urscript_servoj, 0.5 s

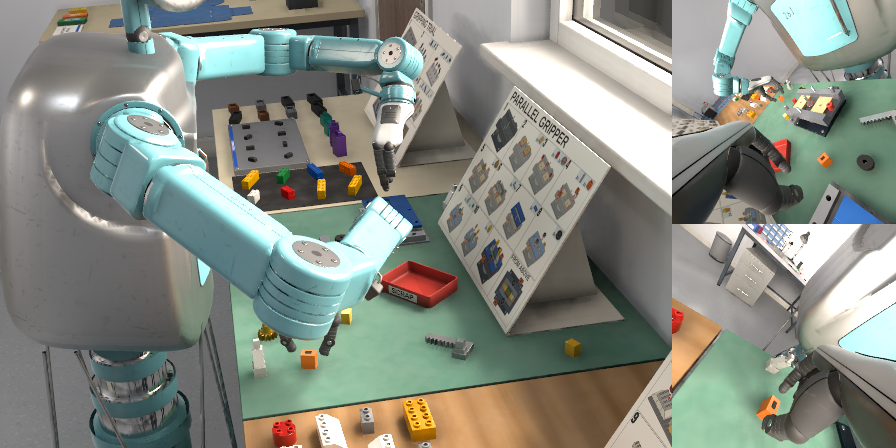R joints 74 54 -88 119 107 -86 -99, 289 -205 37, -5 2 -100, -94 33 5, 20, tips 15 22 125, 15 72 125, 6 44 74. L joints 88 44 -78 90 114 -78 -69, 489 160 133, 0 0 -100, 35 94 0, 10, tips 15 -29 124, 15 -65 125, 7 -44 74. Torso joints 232. Base. Camera 199 -1359 773, 11 90 -42, 99 -15 -6
servoj([1.3001, 0.9451, -1.5316, 2.0753, 1.8672, -1.4944, -1.7337]) # right
rq_move(201) # right
set_thumb([0.015, 0.022, 0.125]) # right
set_index([0.015, 0.072, 0.125]) # right
set_middle([0.006, 0.044, 0.074]) # right
servoj([1.5356, 0.7596, -1.3688, 1.5622, 1.9969, -1.3548, -1.1971]) # left
rq_move(229) # left
set_thumb([0.015, -0.029, 0.124]) # left
set_index([0.015, -0.065, 0.125]) # left
set_middle([0.007, -0.044, 0.074]) # left
set_torso([0.232])
set_base([0.000, 0.000, 0.0000])

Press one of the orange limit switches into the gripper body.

servoj([1.2729, 0.9345, -1.5426, 2.0496, 1.8369, -1.4778, -1.7556]) # right
rq_move(204) # right
set_thumb([0.015, 0.025, 0.125]) # right
set_index([0.015, 0.069, 0.125]) # right
rq_move(227) # left
set_thumb([0.015, -0.029, 0.125]) # left
set_index([0.015, -0.065, 0.126]) # left
set_middle([0.007, -0.044, 0.073]) # left
